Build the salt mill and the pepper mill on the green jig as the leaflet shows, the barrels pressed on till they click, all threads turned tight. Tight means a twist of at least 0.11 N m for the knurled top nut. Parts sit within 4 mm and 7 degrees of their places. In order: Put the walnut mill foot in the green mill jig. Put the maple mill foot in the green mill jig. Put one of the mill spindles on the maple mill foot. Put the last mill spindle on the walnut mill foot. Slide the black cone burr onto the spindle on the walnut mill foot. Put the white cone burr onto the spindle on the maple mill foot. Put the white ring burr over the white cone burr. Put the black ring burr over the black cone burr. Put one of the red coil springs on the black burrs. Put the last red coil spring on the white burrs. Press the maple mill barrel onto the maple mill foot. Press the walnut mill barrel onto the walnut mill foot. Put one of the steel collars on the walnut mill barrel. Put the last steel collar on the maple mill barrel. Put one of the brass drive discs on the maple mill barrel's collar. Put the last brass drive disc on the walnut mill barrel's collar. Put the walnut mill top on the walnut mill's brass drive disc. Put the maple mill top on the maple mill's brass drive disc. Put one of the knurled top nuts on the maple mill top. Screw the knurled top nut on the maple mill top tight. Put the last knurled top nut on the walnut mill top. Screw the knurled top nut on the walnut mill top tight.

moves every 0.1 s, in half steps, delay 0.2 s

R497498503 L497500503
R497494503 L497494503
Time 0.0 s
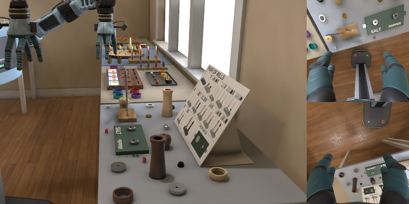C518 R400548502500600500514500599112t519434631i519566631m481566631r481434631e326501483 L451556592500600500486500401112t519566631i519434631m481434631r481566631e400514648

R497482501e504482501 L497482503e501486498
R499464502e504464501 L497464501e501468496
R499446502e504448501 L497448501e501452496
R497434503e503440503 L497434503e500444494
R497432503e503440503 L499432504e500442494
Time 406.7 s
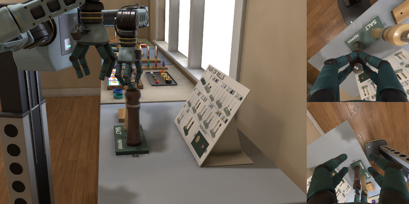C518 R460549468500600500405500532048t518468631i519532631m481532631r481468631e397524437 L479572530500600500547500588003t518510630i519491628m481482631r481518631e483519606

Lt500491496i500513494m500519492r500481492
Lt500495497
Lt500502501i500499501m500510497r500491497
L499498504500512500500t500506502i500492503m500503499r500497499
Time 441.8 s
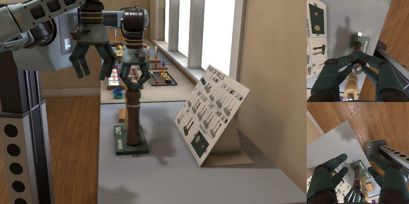C518 R460549468500600500405500532048t518468631i519532631m481532631r481468631e397523437 L485573523500600500405500469000t519507627i519496625m481483631r481516631e481522600

L493498502498528499500t500505502i500493503m500508497r500492497
L493498502498528499500t500491496i500512494m500523490r500477489
L493498502500530500500t500480490i500527484m500534481r500465480
L495498502500530500500t500481490i500527483m500536479r500463478
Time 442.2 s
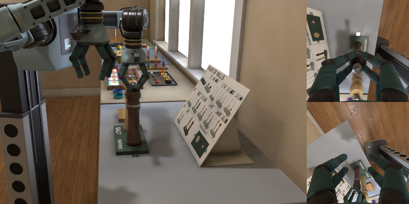C518 R460549467500600500405500532048t518468631i519532631m481532631r481468631e397523437 L484573523500600500401500484011t519515630i519487629m481482631r481517631e481521600

L493498502500530500500t500488494i500517489m500535480r500465479
L493498502500530500500t500495497i500509495m500527487r500474486
L495498502500528500500t500501501i500499500m500518493r500483493
L494498504500528500500t500507503i500490504m500508497r500492497
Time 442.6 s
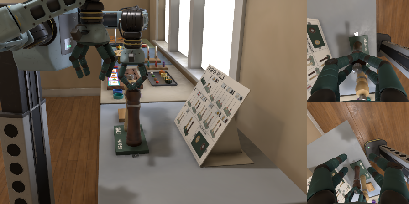C518 R460549467500600500405500532048t518468631i519533631m481532631r481468631e397523437 L483573523500600500400500501000t519507626i519497624m481482631r481515631e481522600

L492498504500530500500t500509504i500488505m500505499r500495499
L492498504500530500500t500504502i500493503m500508498r500492497
L492498504500530500500t500491496i500512495m500522491r500477490
L494498504500530500500t500480490i500527484m500535481r500465480
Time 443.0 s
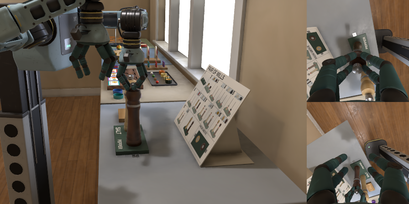C518 R460549468500600500405500532048t518468631i519532631m481532631r481468631e397523437 L482573523500600500402500518010t519514630i519488628m481481631r481517631e481522600

L494498504500530500500t500481489i500527483m500537478r500463477
L494498504500528500500t500488494i500518489m500535480r500465479
L494498504500528500500t500495497i500509495m500526487r500473486
L494498504500530500500t500501501i500500499m500517493r500482492
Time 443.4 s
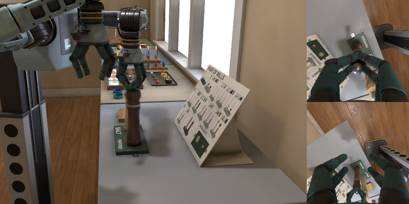C518 R461549468500600500405500532048t518468631i519532631m481532631r481468631e397523437 L482573523499600500406500534000t519506626i519496625m481483631r481515631e481522600

L494498504500528500500t500508503i500491504m500508497r500492497
L494498504501522498500t500509503i500488504m500505498r500495498
L495498502501516498500t500505502i500493503m500508497r500491497
L497498503500512500500t500491496i500512494m500523490r500477489
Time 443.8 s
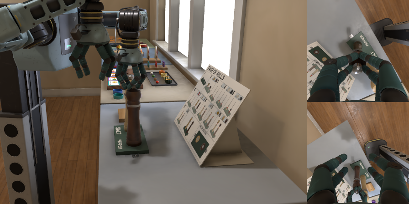C518 R460549468500600500405500532048t518468631i519532631m481532631r481468631e397523437 L481573523499600500412499548003t519511628i519492627m481482631r481516631e481522600

L497498503498510499500t500480491i500527485m500535481r500465480
L497498503500500500500t500481489i500527483m500537478r500463477
Lt500487493i500519488
Lt500488493i500517488
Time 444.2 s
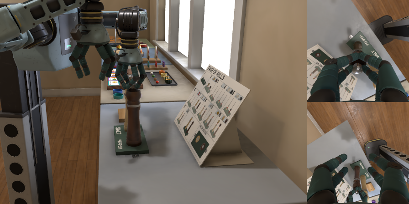C518 R461549467500600500405500532048t518468631i519532631m481532631r481468631e397523437 L481573524500600500415500553000t519507626i519497625m481483631r481516631e481522600

L499498502t500489493
Li500516488
Lt500490494i500515489m500535479r500465478
Lt500496497i500506495m500527486r500472485
L497498503500504500500t500502501i500498501m500518493r500481492
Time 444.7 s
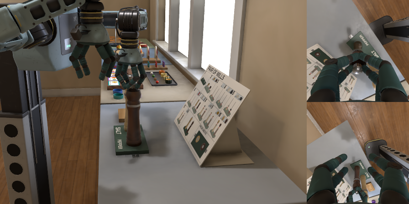C518 R460549468500600500405500532048t518468631i519532631m481532631r481468631e397523437 L481573524500600500415500552000t519507626i519497624m481483631r481516631e481522600

L494498504500516500500t500509504i500489505m500508497r500491497
L494498504500524500500t500511504i500486505m500504498r500495498
L494498504500522500500t500502501i500497501m500514495r500486494
Lt500487494i500516491m500528487r500472486
Lt500478488i500529482m500537478r500463477
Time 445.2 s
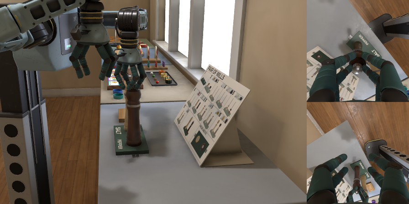C518 R460549468500600500405500532048t518468631i519532631m481532631r481468631e397523437 L480573524500600500419500559013t519516629i519487628m481481631r481517631e481522600

Lt500483491i500524486
Lt500492496i500512493m500532483r500468482
Lt500498500i500504499m500523490r500476489
Lt500504502i500495503m500514495r500486494
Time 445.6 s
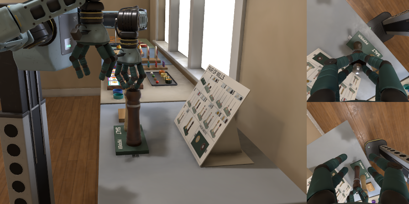C518 R460549468500600500405500532048t518468631i519532631m481532631r481468631e397523437 L480573524500600500421499562000t519508626i519497624m481482631r481516631e481522600

L499498504500506500500t500510504i500487506m500505499r500495498
L499498504500512500500
L497498503500516500500t500497499i500504498m500518493r500481492
L497500503t500483492i500522488m500531484r500468483
Lt500479489i500529482m500537478r500462477
Lt500486492i500520487
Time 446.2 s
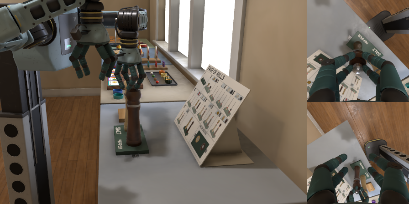C518 R460549467500600500405500532048t518468631i519532631m481532631r481468631e397523437 L480573524500600500424499565011t519515629i519487628m481482631r481517631e481522600

Lt500493497i500510494m500529485r500470484
Lt500499500i500502499m500520491r500479490
Lt500505503i500493503m500511496r500488496
Lt500509503i500487505m500505498r500494498
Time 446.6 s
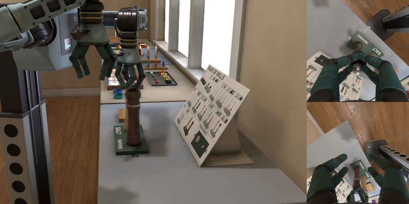C518 R460549468500600500405500532048t518468631i519532631m481532631r481468631e397523437 L480573524500600501426499567000t519507626i519497624m481482631r481516631e481522600

L497498503498506499500t500507503i500490504m500507498r500493498
L496498505498514499500t500494497i500508496m500522491r500478490
L496498505500516500500t500482491i500525486m500534482r500466481
Lt500480489i500528483m500537478r500463477
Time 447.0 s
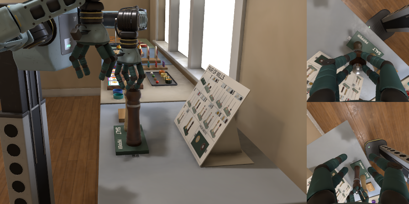C518 R460549468500600500405500532048t518468631i519532631m481532631r481468631e397523437 L480573524500600500426499568011t519515629i519487628m481481631r481517631e481522601

Lt500488493i500518488m500536479r500464478
Lt500494497i500509495m500528486r500472485
Lt500501501i500500501m500518493r500481492
Lt500507503i500491504m500509497r500491497
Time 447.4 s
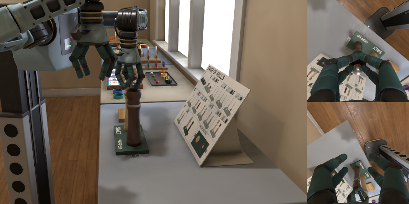C518 R460549467500600500405500532048t518468631i519532631m481532631r481468631e397523437 L480573524500600500431499572000t519507626i519497624m481482631r481516631e481522601

Lt500509504i500487505m500505499r500495499
L499498504498502499500t500503501i500495502m500511496r500488496
L499500504498510499500t500490496i500513493m500525489r500474488
L496500505500520500500t500479489i500528482m500537478r500463477
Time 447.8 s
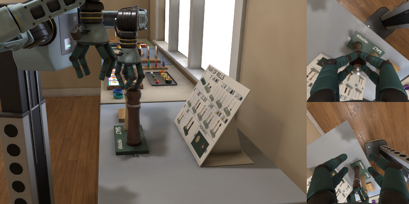C518 R460549468500600500405500532048t518468631i519532631m481532631r481468631e397523437 L480573524500600500431499572006t519513629i519490627m481481631r481517631e481522601

L496500505500528500500i500525484
L496498507500530500500t500490495i500515491m500533482r500467481
L496498505500522500500t500496499i500506497m500524489r500476488
Lt500502501i500498501m500515494r500485493
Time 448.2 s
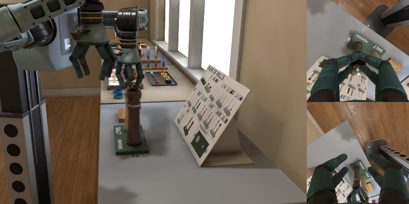C518 R460549468500600500405500532048t518468631i519532631m481532631r481468631e397523437 L479573525500600500437500578000t519507626i519497624m481483631r481515631e481522601

Lt500508503i500488505m500505498r500495498
Lt500509503i500488505m500504499r500495499
Lt500502501i500497502m500511497r500489496
Lt500489495i500516492m500525489r500475488
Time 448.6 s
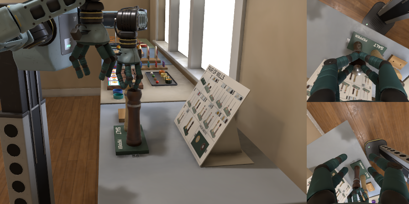C518 R460549467500600500405500532048t518468631i519532631m481532631r481468631e397523437 L479573525499600500445499583005t519512628i519491627m481482631r481516631e481522601

Lt500479489i500529482m500536479r500464478
Lt500483491i500525484r500465479
Lt500496498i500508495m500523488r500477488
Lt500511503i500488504m500504497r500497497
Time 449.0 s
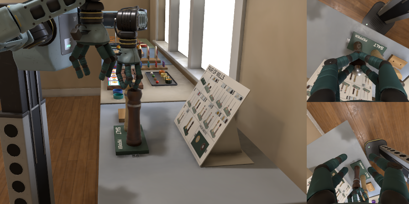C518 R460549467500600500405500532048t518468631i519532631m481532631r481468631e397523437 L479573525499600500445499584000t519507626i519496625m481483631r481515631e481522601

Lt500520505i500477506m500493500r500509500
Li500478506m500492500r500510500
Lt500510502m500492501r500510501
Lm500496501r500505501
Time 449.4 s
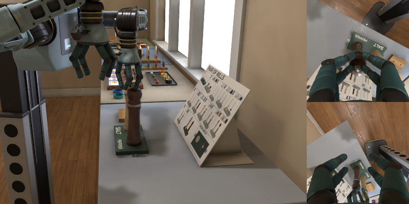C518 R460549467500600500405500532048t518468631i519532631m481532631r481468631e397523437 L479573525499600500445499584020t519520630i519484629m481480630r481519630e481522601

Li500498500m500499500r500501500
L497500501501494498500t500499500r500499500
L500500500501472498500i500501500m500501500
L503500497500444500500
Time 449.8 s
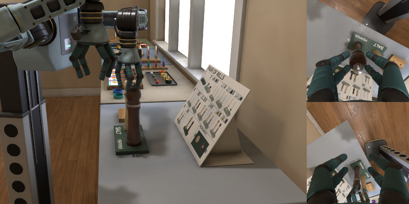C518 R460549468500600500405500532048t518468631i519532631m481532631r481468631e397523437 L479573525500600500445499584036t519526631i519474631m481475631r481525631e481522601

L511498493498408499500t500499500
L515498493498378499500t500499500i500501501
L519498494500360500500
L520500496500354500500
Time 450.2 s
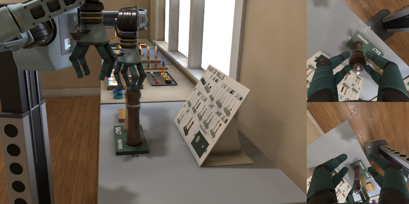C518 R460549467500600500405500532048t518468631i519532631m481532631r481468631e397523437 L480573524500600500420500560034t519525631i519475631m481476631r481524631e481521601

L521500501501350498500
L521500505501350498500
L520498511499350497500
L516498514499356497500
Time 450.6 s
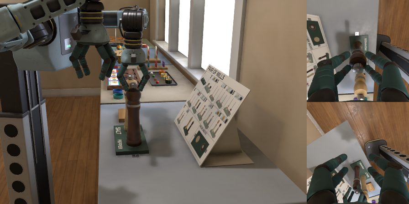C518 R461549467500600500405500532048t518468631i519533631m481532631r481468631e397523437 L484573523500600501402500483033t519524631i519476631m481476631r481524631e481521600

L512498515499378497500
L507498515500406500500
L503498510500444500500
L500498506500472500500
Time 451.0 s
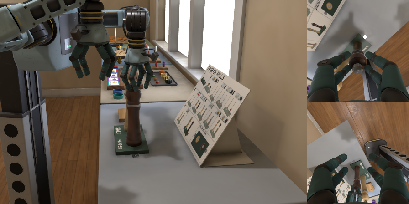C518 R461549468500600500405500532048t518468631i519532631m481532631r481468631e397523437 L487573525500600500441500419033t519524631i519476631m481476631r481524631e481520601

hold
hold
hold
Lt500498500i500503500m500502500r500498500
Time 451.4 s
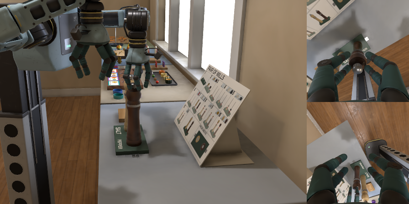C518 R460549467500600500405500532048t518468631i519532631m481532631r481468631e397523437 L487573525500600500456500410033t519524631i519476631m481476631r481524631e481520602

Lt500491500i500509500m500509500r500491500
Lt500493498i500513496m500512497r500488497
Lt500495500i500506500m500505500r500495500
Lt500496500i500504500m500499500r500501500
Lt500498501m500499500
